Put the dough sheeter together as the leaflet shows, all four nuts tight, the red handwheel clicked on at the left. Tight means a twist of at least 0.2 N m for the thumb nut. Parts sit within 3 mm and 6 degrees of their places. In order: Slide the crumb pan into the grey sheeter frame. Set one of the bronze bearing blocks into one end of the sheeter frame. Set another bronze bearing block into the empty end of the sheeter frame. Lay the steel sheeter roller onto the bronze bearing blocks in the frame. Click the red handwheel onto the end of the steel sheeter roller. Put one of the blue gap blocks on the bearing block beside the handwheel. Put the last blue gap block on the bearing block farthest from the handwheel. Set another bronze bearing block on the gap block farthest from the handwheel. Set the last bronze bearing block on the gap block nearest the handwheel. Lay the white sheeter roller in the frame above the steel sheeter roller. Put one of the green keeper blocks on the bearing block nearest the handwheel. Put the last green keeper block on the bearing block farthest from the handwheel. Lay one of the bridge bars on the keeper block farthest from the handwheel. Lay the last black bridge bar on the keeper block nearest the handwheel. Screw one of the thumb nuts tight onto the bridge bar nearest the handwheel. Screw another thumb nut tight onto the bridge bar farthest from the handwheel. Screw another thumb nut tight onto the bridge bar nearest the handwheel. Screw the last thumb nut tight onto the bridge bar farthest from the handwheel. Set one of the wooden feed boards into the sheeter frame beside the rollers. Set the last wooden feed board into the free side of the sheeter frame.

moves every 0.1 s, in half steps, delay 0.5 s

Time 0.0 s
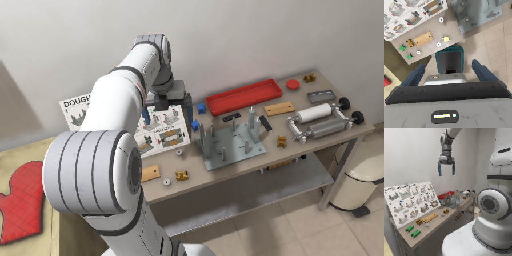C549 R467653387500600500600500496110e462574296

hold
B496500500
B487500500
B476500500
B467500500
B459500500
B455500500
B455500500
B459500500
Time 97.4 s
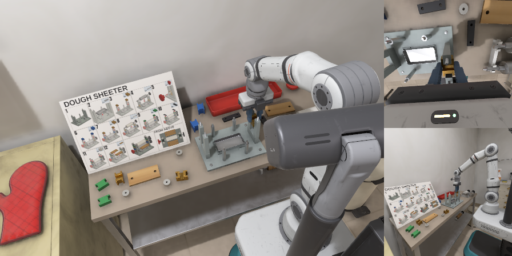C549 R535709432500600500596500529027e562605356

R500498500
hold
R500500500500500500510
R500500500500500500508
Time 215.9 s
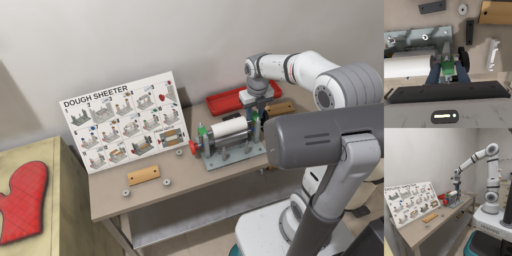C549 R536705432500600499596500529035e563604354

R542582554
R531598539
R520602524
R511596513
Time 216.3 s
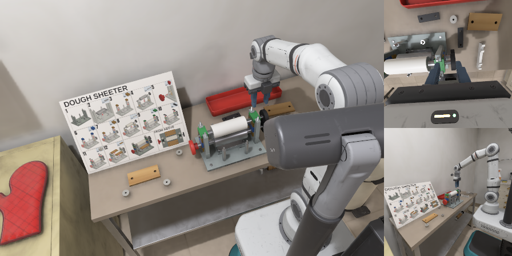C549 R543695442500600500596501529038e563605357

R503574506
R502546500
R500520500
R500506500
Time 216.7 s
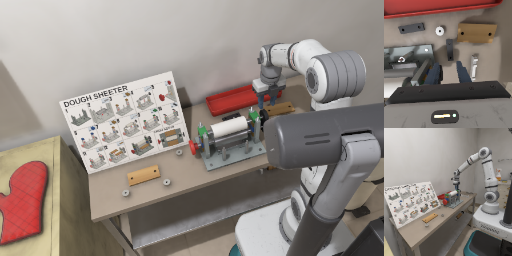C549 R550715451500600499596501529038e562608373

hold
R500500498
R500502498
R500516500
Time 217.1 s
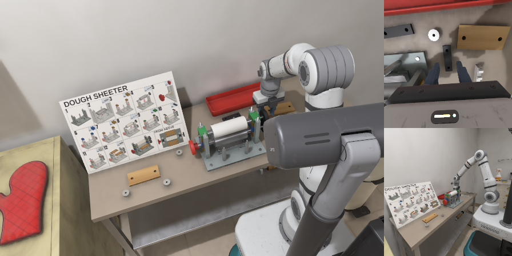C549 R551726451500600499596500529038e561610379

R500530500
R500538500
R500540498
R500534498
R500524500
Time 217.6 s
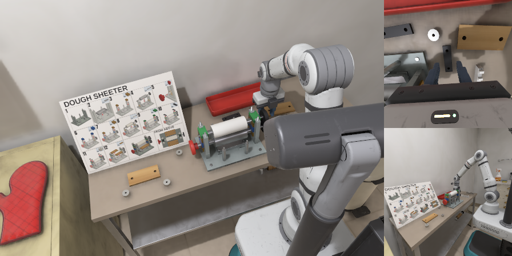C549 R551726451500600500596500529038e561610379

R500512500
R500504500
R500504500500500500462
hold
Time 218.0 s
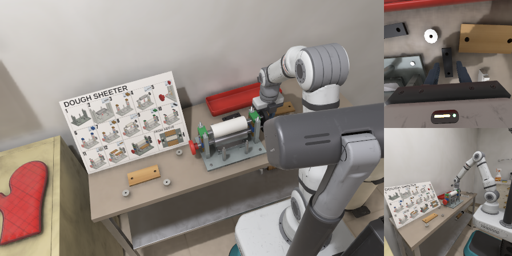C549 R551734451500600499596500529038e561612384

hold
hold
hold
hold
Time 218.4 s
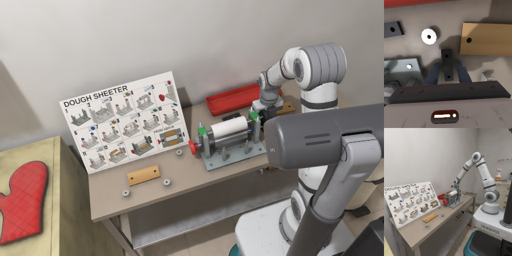C549 R551737451500600500596500529038e560613386

hold
hold
R500480506
R497454514
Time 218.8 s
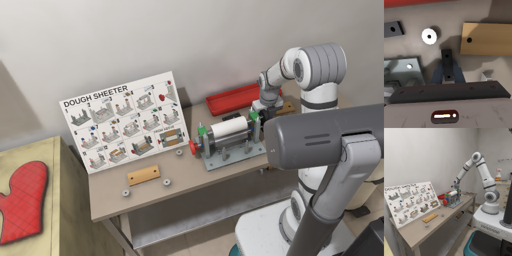C549 R551737451500600500596500529021e560613386

R490424521
R484406525
R478396518
R473394506
R467398487
R464406469
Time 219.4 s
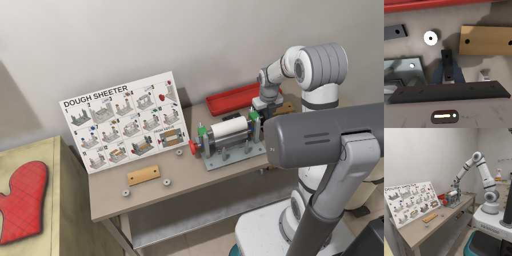C549 R550730453500600500596500529021e561612382

R460420447
R462438427
R471468413500500502500
R481498412
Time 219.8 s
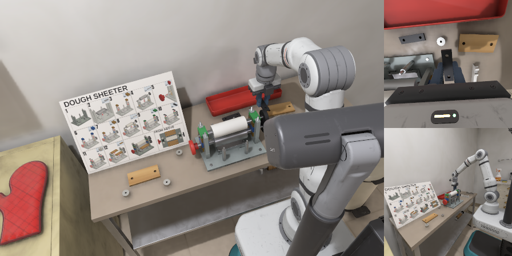C549 R545708456500600500596500529021e561608372

R491518439
R499524470
R501518490
hold
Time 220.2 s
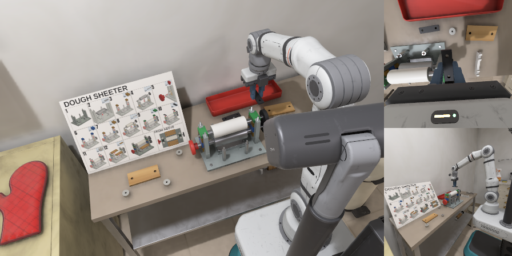C549 R538693446500600500596500529021e562605360

hold
hold
R500502502
R500506502
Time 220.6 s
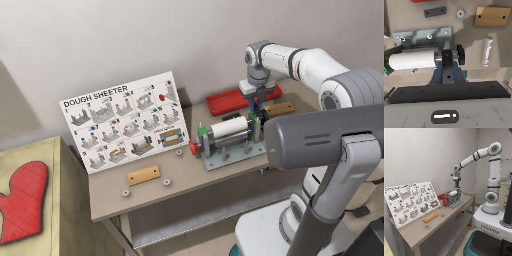C549 R535695432499600500596501529021e564604350

R500510502
R500510500
R500508500
R500508500
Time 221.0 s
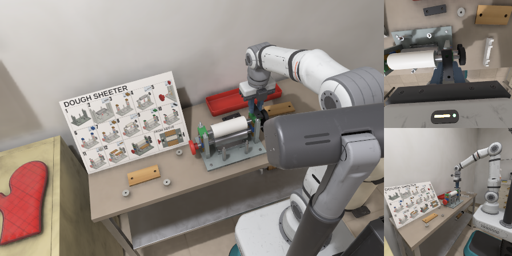C549 R535696432499600500596501529021e564604350

R500508500
hold
hold
hold
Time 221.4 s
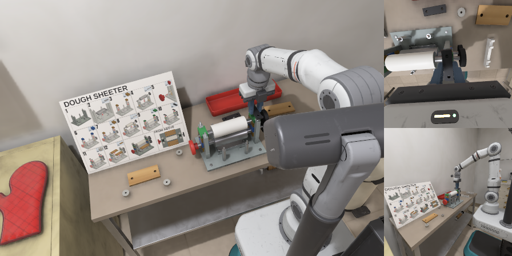C549 R535698432499600500596501529021e564604351

R500506500
R500512500
R500516500
R500514500
hold
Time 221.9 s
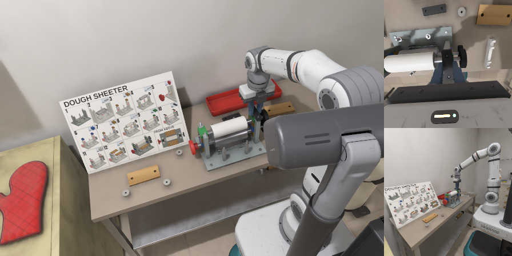C549 R535699432499600500596501529021e564604351

R500502500
hold
hold
R500500500
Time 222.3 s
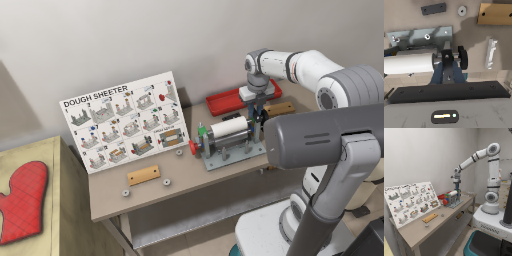C549 R535702432499600500596501529021e564604352

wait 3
R500500500500500500510
R500500500500500500509
hold
hold
R500490500
R500468500
R500448502500504500500
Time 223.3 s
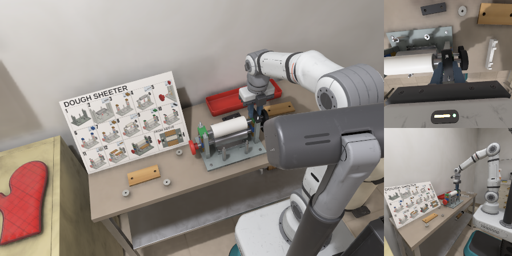C549 R535702432499600500596501529026e563604353

R496442506500516500500
R491448515500526500500
R484466527500532500500
R479488534500536500504
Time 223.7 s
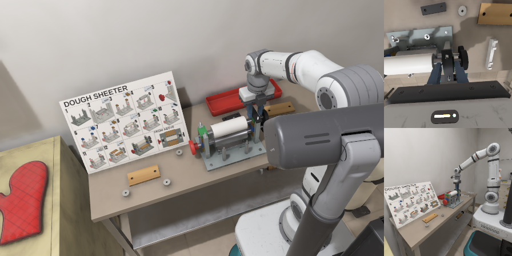C549 R535701432499600500596501529030e564604351

R477508536500536500500
R479518534500536500500
R481524533500536500500
R481528531500536500500
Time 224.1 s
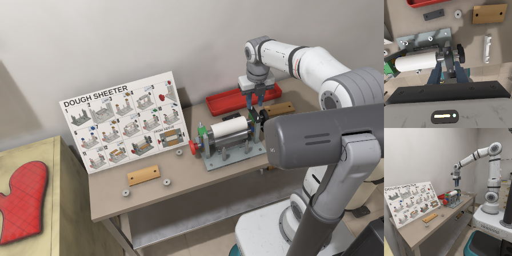C549 R534690434499600500598501519030e564604350

R482530529500536500500
R482530529502536500500
R484532527502536500500
R484534525500536500500
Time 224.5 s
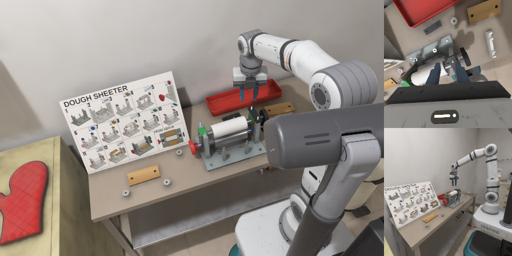C549 R530690441500600500600500492034e561605358

R486534525500536502500
R486536525500536502500
R486536523500536500500
R484538523500536500500
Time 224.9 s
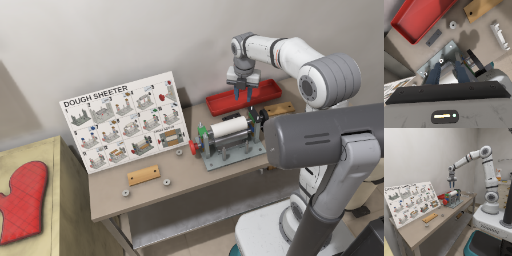C549 R526697448500600500594500465034e558607366

R486538519502536500500
R488538519502536500500
R491538517500536500500
R491540517500536500500
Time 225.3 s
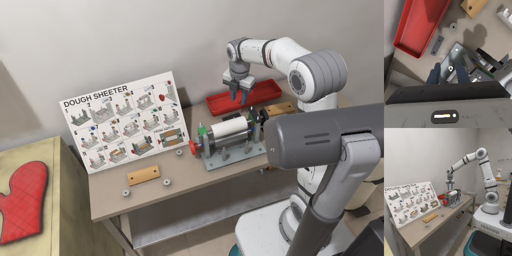C549 R522705454500600500578500438034e554610376

R491540515500534500500
R493540511500530500500
R495540508500520500500
R498534504
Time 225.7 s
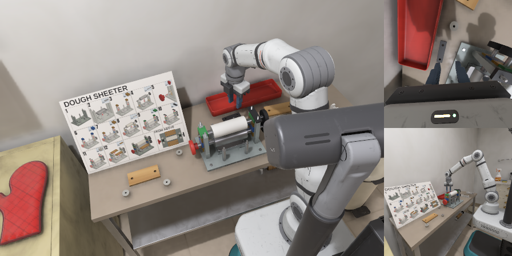C549 R519713458500600500561500421034e551612381

R498518502502502500500
hold
hold
hold
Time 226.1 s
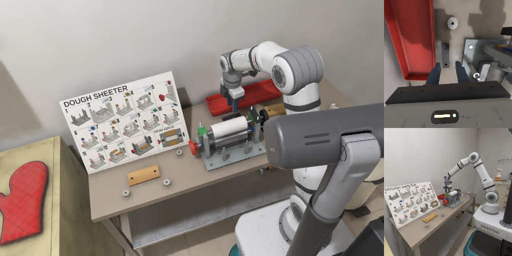C549 R518722461500600499539499408034e548616387

R502516500500502502500
R502532500
R502540502500504500500
R500540500500504500500
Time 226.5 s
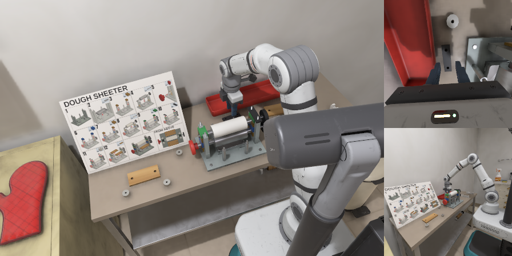C549 R517726462500600500535500406034e547617390

R500534500
R500524500
R500512500
R500504500
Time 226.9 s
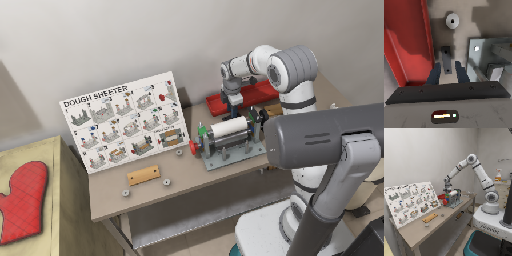C549 R517732462500600500533500406034e546619392

R500504500500500500466
hold
hold
hold
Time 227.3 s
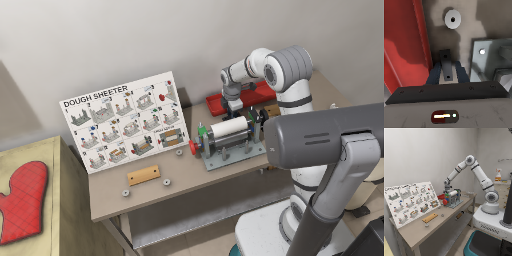C549 R517737462500600500532500405034e545620395

hold
hold
hold
hold
R498480500
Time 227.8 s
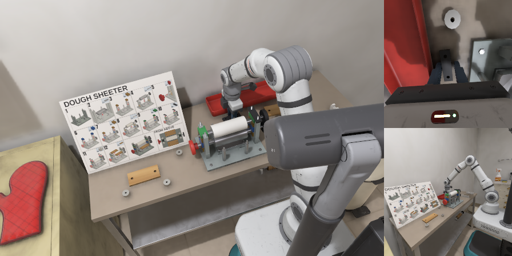C549 R517737462500600500532500405022e545620395

R496454498500498500500
R493438487500486500500
R489436483500472500500
R486442479500464500500
R484446475500462500500
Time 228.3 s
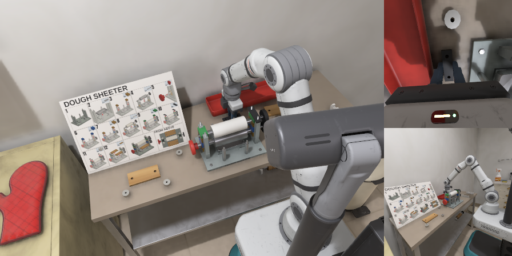C549 R517737462500600500532500405021e545620395

R482450470500462500500
R480450470500462500500
R479452468500462500500
R477454466500462500500
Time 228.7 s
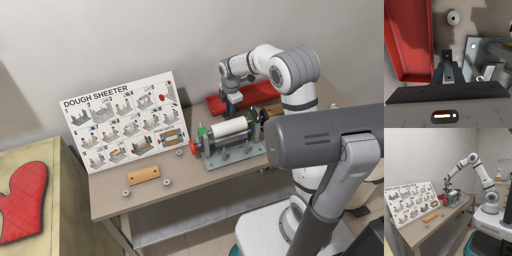C549 R516724459500600500545500411021e547616388

R477456464498462500500
R477456466498464500500
R475458464500464500500
R475460462500462500500
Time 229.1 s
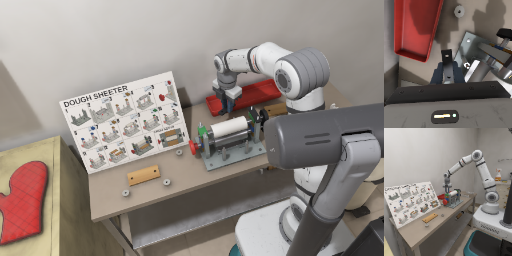C549 R511712452500600501572501430021e549611378

R473462460500462500500
R473464462500462500500
R473464460500462500500
R471466457498462500500
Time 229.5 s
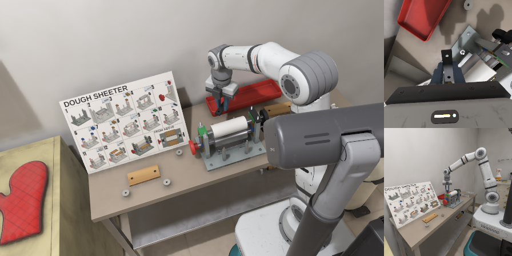C549 R506703446500600500587500450021e550609372

R472470455498462500500
R470474455500464500500
R468478453500464500500
R468486453500462500500
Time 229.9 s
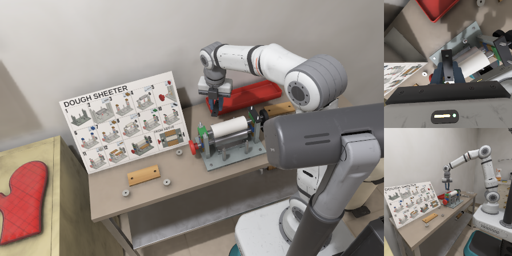C549 R500695437500600501597501477021e552607365

R470508455500466500500
R473528460498472500500
R484536477498484502500
R495536492
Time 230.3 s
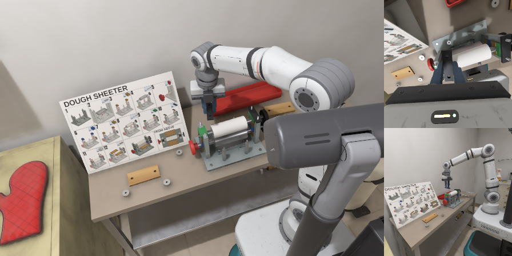C549 R494689427500600501600500506021e553606360

R500522498
hold
R500500500
hold
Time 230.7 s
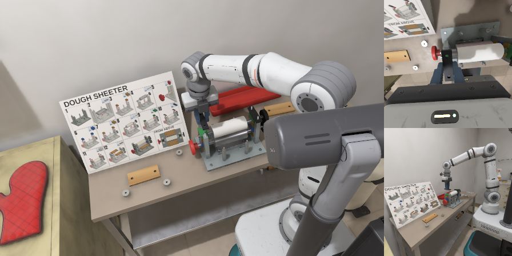C549 R488693418500600500596500529021e552606357

hold
R502504502
R502508504
R502510502
R500510500
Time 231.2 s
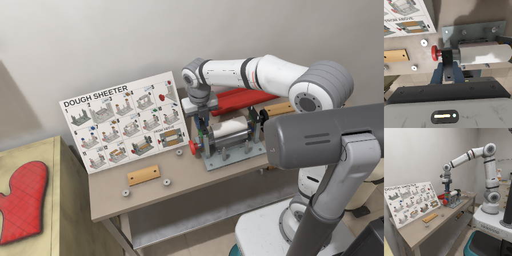C549 R488696418499600500596501529021e552606357

R500510500
R500508500
R500504500
hold
hold
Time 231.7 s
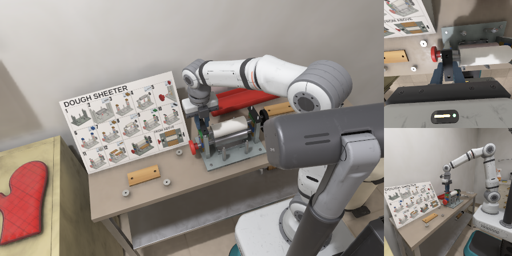C549 R488697418499600500596501529021e551606358

hold
R500506500
R500512500
R500516500
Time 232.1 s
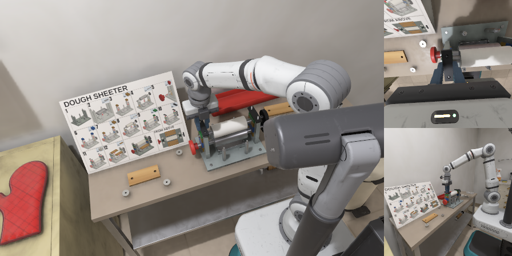C549 R488699418499600500596501529021e551606358

R500514500
R500508500
hold
hold
R500502500500500498510
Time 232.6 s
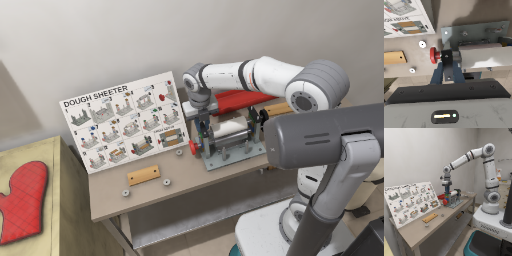C549 R488701418499600500596501529021e550606359

R500502500500500498509
hold
hold
hold
hold
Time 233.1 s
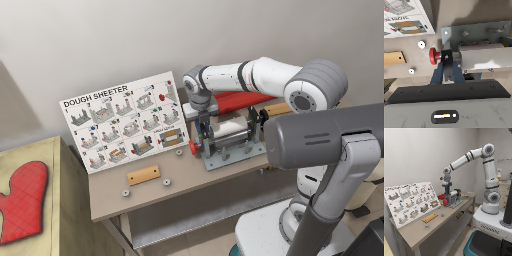C549 R488702418499600500596501529021e550606359

hold
hold
R500486500
R500462500
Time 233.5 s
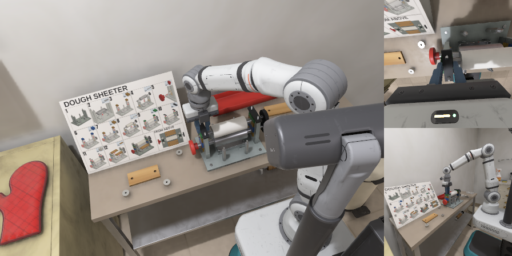C549 R488702418500600500596500529030e550607360

R493446491500494502500
R478446478500486500500
R461462465500476500500
R451488458500468500500
R450510454500464500512
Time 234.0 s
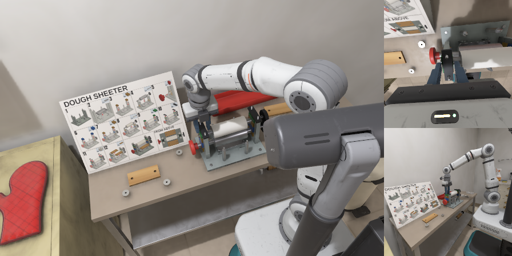C549 R488699418500600500596500529030e551606359

R450524456500464500500
R452530456500464500500
R453534458500466500500
R455536458500466500500
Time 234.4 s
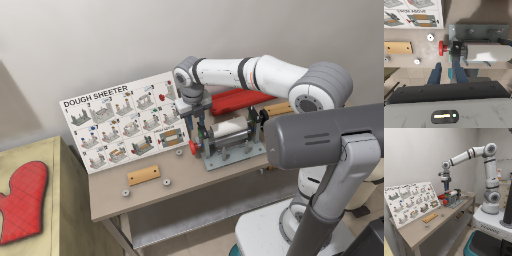C549 R482691413499600500591501542030e551606356

R455540460500464500500
R457544462500464502500
R459546464498464502500
R463548465498464500500
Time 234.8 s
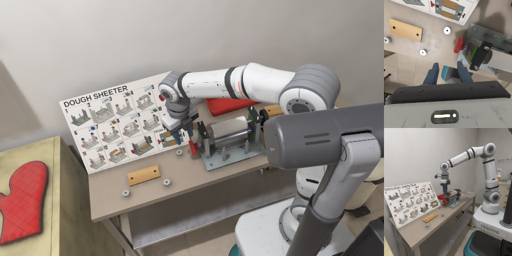C549 R471696403500600500576500565042e547607356

R465550467500464500500
R468554471500466500500
R472558476500466500500
R478556480500474502500
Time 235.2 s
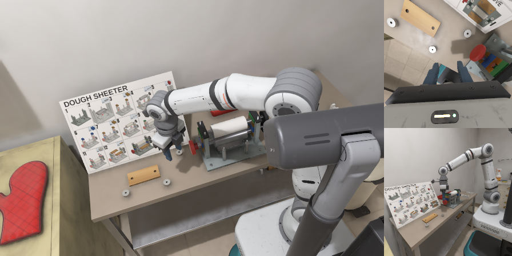C549 R461705394500600500556500583042e539609357

R487548487500486502500
R494534496
R498516498500498500500
hold
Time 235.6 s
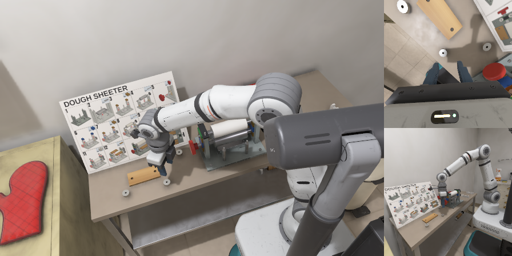C549 R453718387501600500529500596042e528613358

hold
hold
R500518502
R500534502
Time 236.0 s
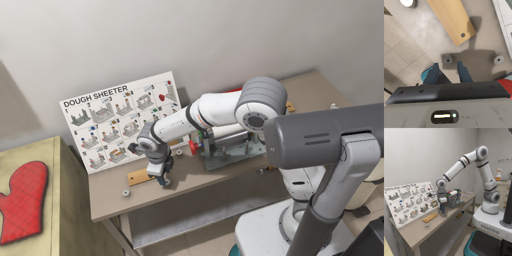C549 R451726385500600500522500597042e524615359

R500540502
R500536500
R500530500
R500524500
R502514500
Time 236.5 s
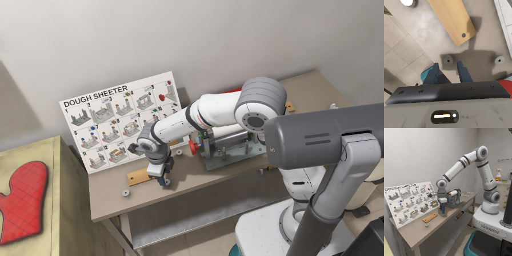C549 R452727385500600500522500598042e523615359

hold
hold
R500500500500500500460
R500500500500500500460
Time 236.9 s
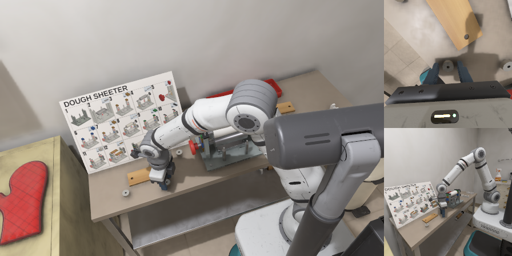C549 R451735385500600500522500598042e519617361

R500500500500500500460
R500502500500500500466
hold
hold
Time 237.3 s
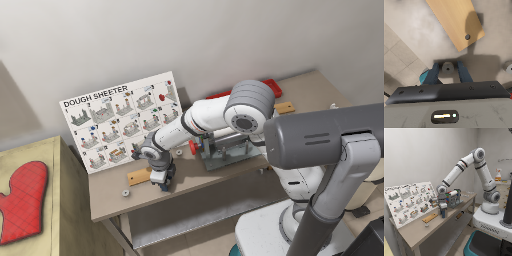C549 R452737385500600500522500598042e518618361

hold
hold
R500476500
R504450502500498500500
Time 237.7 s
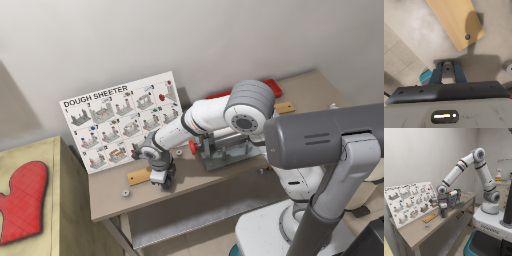C549 R452737385500600500522500598025e518618361

R517424511500486500500
R530412521500472500500
R542408528500466500500
R547412532502464500500
R553418537502462498500
R557422539500462498500
R561426541500464500500
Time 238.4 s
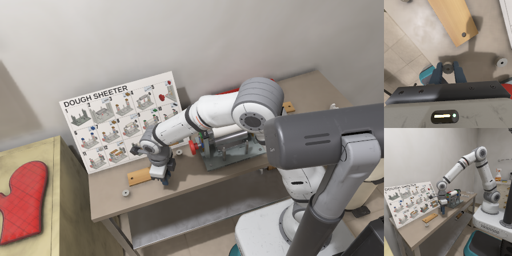C549 R454725387500600500515500599025e528613359

R565430544500464500500
R570438548500462498500
R572450550500464498500
R570478548500468498500
